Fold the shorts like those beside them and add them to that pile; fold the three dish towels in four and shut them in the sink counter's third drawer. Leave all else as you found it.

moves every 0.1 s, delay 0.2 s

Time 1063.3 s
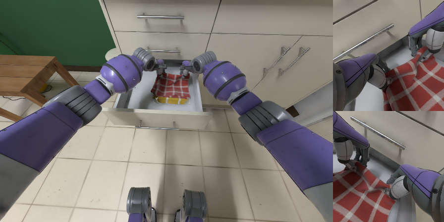C557 R522614381483598511491487599000t518543622i521558626m504557624r488555620e564570283 L492614383516598508482511402000t516457622i523442625m505443624r487445620e438565293 E503557

R500501502t497491502i501502500m500504501r500506501 L499500502501500500500t499510502i500498500m500496501r500493501
R500500502t497491502i501501500m500503501r500504501 L500500502t499510502i499499500m500497500r500495501
R500500502501500500500t497485502i500508500m500508501r500507501 L500501502t499515502i499493500m500493500r500493500
R500500502t499495500i500502499m500502500r500502500 L500500502t500506501i500497500m500498500r500499500
R501501502t500493500i500506500m500505500r500506500 L500500502501500500500t500507500i500493500m500494500r500494500
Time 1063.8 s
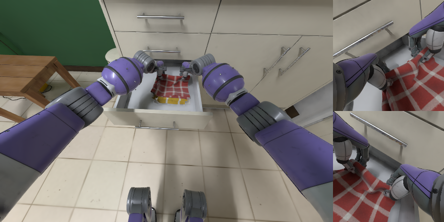C557 R522615382483598512491487599010t515535624i521559626m504560625r488560621e563569284 L492616384517598509482512402010t515465624i521440625m504439625r488439621e439565293 E503557

Rt501500500i500501500m500501500r500501500 L500500502t500501500i500498500m500499500r500498500
R500500502t500494500i500507500m500506500r500507500 L500501502t500506500i500493500m500493500r500493500
R500500502501500500500t500498500i500502500m500502500r500502500 L501500502t500502500i500498500m500498500r500498500
R500500502t500493500i500507500m500507500r500507500 L501500502t500507500i500494500m500493500r500493500
R500501502t500498500i500501500m500502500r500501500 L500500502501500500500t500501500i500499500m500499500r500499500
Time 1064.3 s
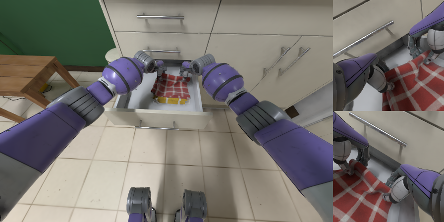C557 R522616383483598513491486599026t515527625i521567625m504567625r488568622e562569284 L492616385517598510482513402027t515474625i521432625m504432625r488432621e440565293 E503557

R500500504502500500500t500494500i500506500m500506500r500506500 L500501504502500499500t500506500i500494500m500494500r500494500
R500500506503500500500t500499500i500501500m500501500r500501500 L500501506503500499500t500502500i500498500m500499500r500499500
R500501507503500500500t500494500i500506500m500505500r500506500 L501501507503500500500t501505500i500495500m500495500r500495500
R500500507504500500500t500498500i500502500m500501500r500502500 L500500507504500500500t501502500i500499500m500499500r500499500
R501500507504500500500t500496500i500504500m500504500r500504500 L500501507504500499500t500504500i500497500m500496500r500496500
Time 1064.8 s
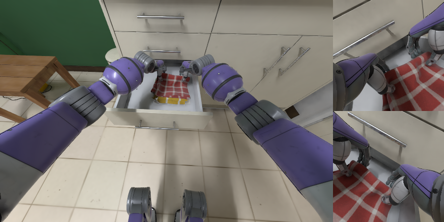C557 R522616385483597516491482598036t515521625i521572625m504573626r488573622e561569285 L492616387518598513482516403038t514479625i521427625m504427625r488426622e442565293 E503557

R501501507504500500500t500499500i500501500m500502500r500501500 L500501506503500499500t500502500m500498500r500498500
R501501507503500500500t500497500i500503500m500503500r500503500 L500501507503500500500t500502500i500497500m500497500r500497500
R500500506503500501500 L501499507504500500500m500499500
R500493503 L500493503t500501500i500499500r500499500
R499487499501500500500 L500487499
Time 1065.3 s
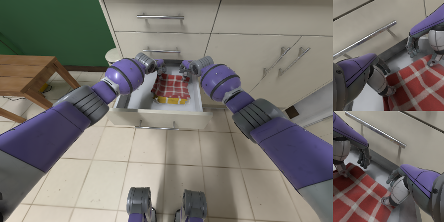C557 R523616389483596522491476597045t514517625i521577625m504577626r488578622e559568285 L492616391518596519482522404045t515483625i521423625m504422625r488422622e444564293 E503557

R500483497 L499483497
R501483494 L499482494
R504480485e523502493 L494480485e474500496
R507477475499500500500e531505487 L490477475499500500500
R510476469498500500500 L487476470498500500500
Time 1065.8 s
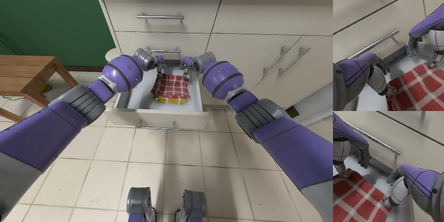C557 R523608388483596524492475596047t514516625i521578625m504578626r488579622e565569283 L492608390518596521482524405046t515484625i521422625m504422625r488422622e436564292 E503557

R510476468 L487476469498500500500
R510476468498499500500 L487477470497500500500
R510476468497499500500t501501500i500499500m500499500r500499500 L487476470i500501500r500501500
R512476469 L485476470498501500500
R513477470498500500500 L483477471498501500500t500499500
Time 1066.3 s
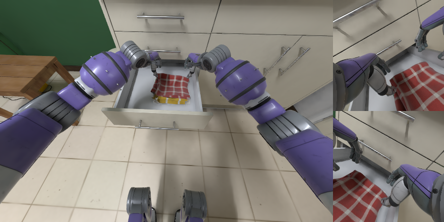C557 R529594370483596521491477597047t515516625i521578625m504578626r488578622e581571275 L485594372518597519483522404046t515484625i521422625m504422625r488422622e419564287 E503557

R514477470498500500500i500499500r500499500 L483477472i500501500m500501500e473489489
R515478470498500500500m500499500r500499500 L483477471498500500500m500501500r500501500
R515477470498500500500t500501500i500499500r500499500 L482476471498500500500t500495500i500503500m500502500
R515477470r500498500e524488488 L482477471497500500500t500498500i500501500m500502500r500502500
R515477470498499500500t500505500i500497500m500498500 L483478472t500496500i500503500
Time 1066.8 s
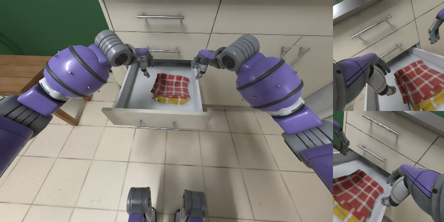C557 R535583356483597520492479597045t515517625i521577625m504576626r488577622e593568268 L477583358518597517482520404045t515483625i521424625m504423625r488423622e405560280 E503557

R514479472498499500500t500501500i500499500m500499500r500499500 L484479474t500501500i501500500r500501500
R508487483498500500500 L490486484i500499500
R503495494 L496495494i500499500
hold
L500500500499500501500
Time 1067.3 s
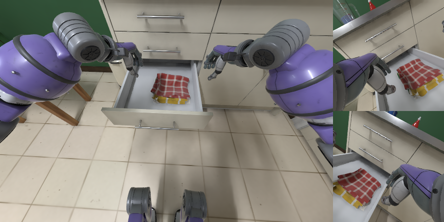C557 R541574343483597518491481598041t515519625i521575625m504575626r488576622e601564263 L470574347518597515482518403041t515481625i521425625m504425625r488424622e397556275 E503557

hold
L500500500
L501502502t500503500i500498500m500498500r500498500
L507511510498499501500t500506500i500494500m500494500r500494500
L515522518496497503500t500502500i500498500m500498500r500498500
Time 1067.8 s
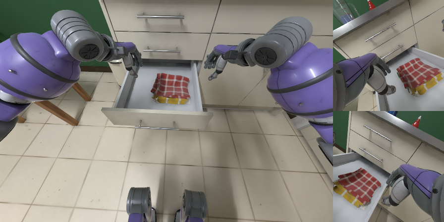C557 R541574343483597517491481598042t515518625i521575625m504575626r488576622e601563263 L469574346517597514482517403041t515481625i521425625m504425625r488424622e397556275 E503557

L519528523495495504500t500506500i500494500m500494500r500494500
L519527523496495504500t500502500i500498500m500498500r500498500e530506519
L519527523496495504500t500507500i500493500m500493500r500493500
L519527523496495504500t500502500i500499500m500498500r500498500
L519529523496495504500t500507500i500494500m500494500r500494500
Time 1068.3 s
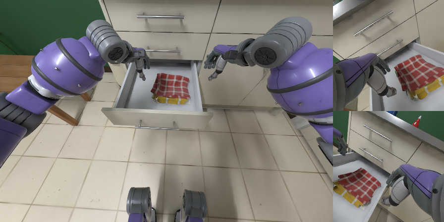C557 R541574343483597517491481598042t515518625i521575625m504575626r488576622e601563263 L478587358510599507489508401056t515488625i521418626m504418625r488417622e412560285 E503557

L517528522496496504500t500503500i500498500m500498500r500498500
L511523516498498503500t500507500i500492500m500493500r500493500
L506521511t500503500i500497500m500497500r500497500
L503520508t500507500i500493500m500492500r500492500
L503520507t500504500i500497500m500496500r500496500
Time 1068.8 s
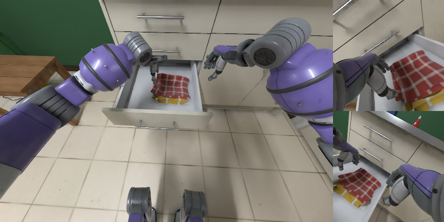C557 R541574343483597517491481598042t515518625i521575625m504575626r488576622e601563263 L485600366504600501494502400070t515495625i521411626m504411625r488410622e426563290 E503557

L502520508t500508500i500492500m500492500r500492500
L502518507t500511499i500492500m500489500r500489500
L502512504t501511498i500492499m500489500r500491500
Li500493498r500493500
hold
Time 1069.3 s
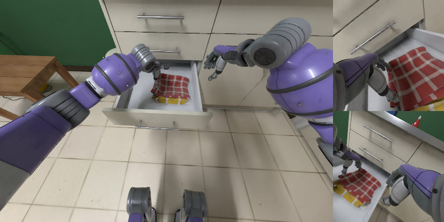C557 R541574343483597517491481598042t515518625i521575625m504575626r488576622e601564263 L486610370505600502494502400094t515508624i521399626m504398626r487398622e430566290 E503557

Lt500501500
hold
hold
L500504500
L500509500
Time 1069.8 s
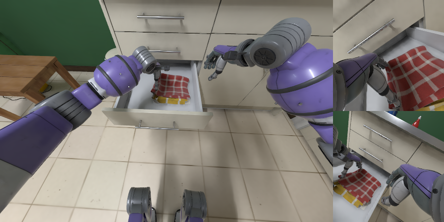C557 R541574343483597517491481598042t515518625i521575625m504575626r488576622e601564263 L486610370505600502494502400096t515512623i521394624m504394625r487393622e430566290 E503557

L500511500e500501500
L500510500
L499510501
L500511500
L500510500
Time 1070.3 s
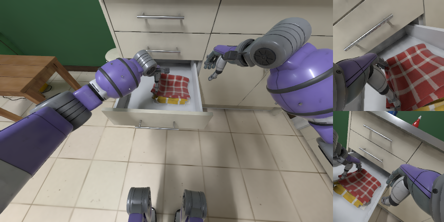C557 R541574343483597517491481598042t515518625i521575625m504575626r488576622e601563263 L486615370505600502494502400096t515512623i521394624m504394625r487393622e431567290 E503557

L500510500
L500507500
hold
hold
hold
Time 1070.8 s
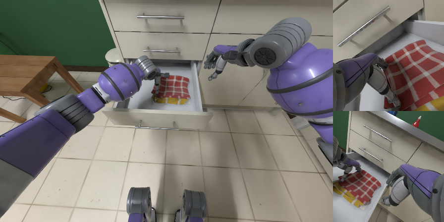C557 R541574343483597517491481598042t515518625i521575625m504575626r488576622e601563263 L486619371505600502494502400096t515512623i521394624m504394625r487393622e432568289 E503557

L500502500
L500504500
L500506500
L500505500
L500503500
hold
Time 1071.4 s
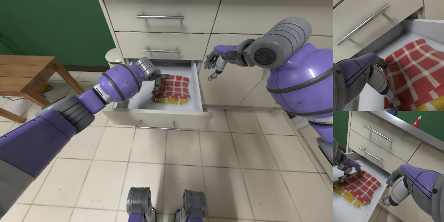C557 R541574343483597517491481598042t515518625i521575625m504575626r488576622e601563263 L486621371505600502494502400096t515512623i521394624m504394625r487393622e432569289 E503557

Lm501499500
L500501500
L500500500
L500495500
L500489500
L500486500
L500486500
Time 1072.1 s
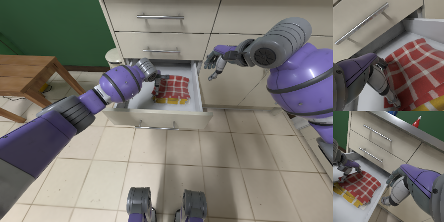C557 R541574343483597517491481598042t515518625i521575625m504575626r488576622e601563263 L486620370505600502494502400096t515512623i521394624m504393625r487393622e432568289 E503557

L500487500m499501500
L500487500
L500491500
hold
hold
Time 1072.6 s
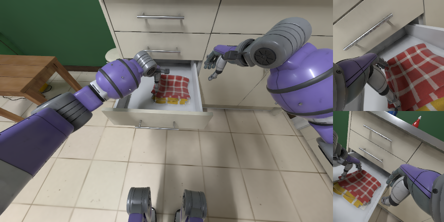C557 R541574343483597517491481598042t515518625i521575625m504575626r488576622e601563263 L486613370505600502494502400096t515512623i521394624m504394625r487393622e430566290 E503557

Lt500498501i500504502m500503500r500503500
Lt500497501i500506502m500501500r500504500
Lt500490503i500509503m500502501
Lt500497501i500502501m500501500
Lt500498500i500501499m500502499r500501500
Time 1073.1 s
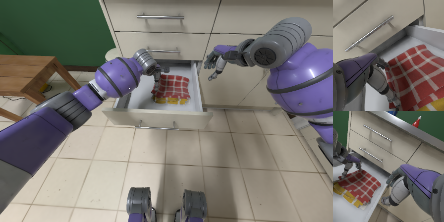C557 R541574343483597517491481598042t515518625i521575625m504575626r488576622e601563263 L486612370505600502494502400096t515508624i521400626m504395626r487397622e430566290 E503557

Lt500500499i500500499m500503499r500504500
Li500500499m500504500
hold
L499500500t500497500i500496498m500505500r500503500
Lt500496500m500505500r500504500
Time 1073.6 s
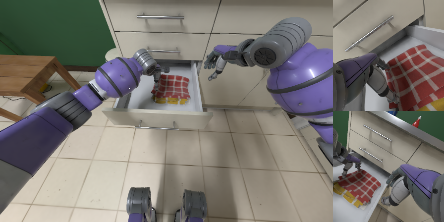C557 R541574343483597517491481598042t515518625i521575625m504575626r488576622e601563263 L486612370505600502494502400088t515505624i521405627m504400625r487401622e430566290 E503557

L499500499t500496501i500493498m500501500r500503500
L500500499t500486501i500499500m500503500
Lt499500500i500496498m500501500
hold
Lt500504499i500500498m500503500r500503500
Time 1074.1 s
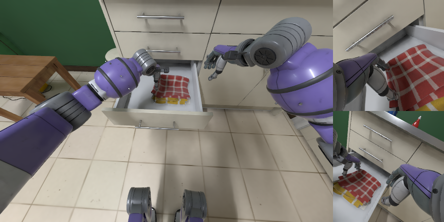C557 R541574343483597517491481598042t515518625i521575625m504575626r488576622e601563263 L486612370505600502494502400075t515495625i521404627m504405625r488404622e430566290 E503557

Lt500499499i500504498r500504500
Lt500497500m500503500
Lt500492501i500498500m500503500
Lt501484500i500502501m500507500r500504500
Lt500497500i500504500m500504500
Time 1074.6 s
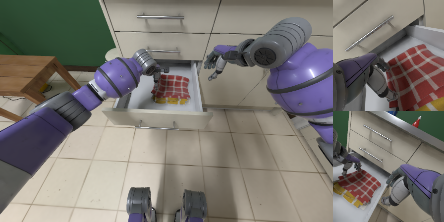C557 R541574343483597517491481598042t515518625i521575625m504575626r488576622e601563263 L486612370505600502494502400074t515496625i521407626m504409625r488408622e430566290 E503557

L499500500i500502499
Li500501499
Lt500500499i500504500m500502500r500503500
Lt500498500m500503500r500504500
L500500499i500505500m500503500
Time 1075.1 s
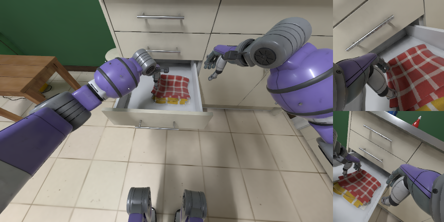C557 R541574343483597517491481598042t515518625i521575625m504575626r488576622e601563263 L486612370505600502494502400066t515493624i521411625m504413625r488412622e430566290 E503557

Lt500495500i500502500
Lt500490500i500504500m500502500
Lt500497500i500504500m500503500r500503500
Lt500501500i501500500m500501500r500504500
L499500500t500496500i500503500m500503500r500507500
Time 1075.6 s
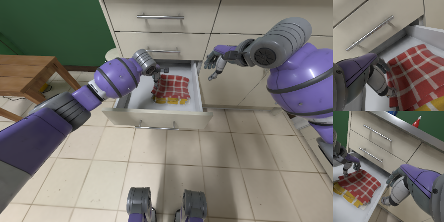C557 R541574343483597517491481598042t515518625i521575625m504575626r488576622e601563263 L486612370505600502494502400052t515484624i521417625m504417625r488416622e430566289 E503557

Lt500499500r500502500
Lt500497500i500505500m500505500r500504500
Li500501500m500501500
Lt501488498i500506499m500503499
Lt500499500i500502500m500502500
